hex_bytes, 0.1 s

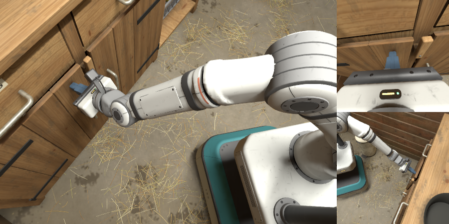R -192 649 300, -74 50 46, 54 3 84, 0. Camera 1267, 12 93 34, 99 -13 0

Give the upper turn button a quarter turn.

826802835803826808FFF
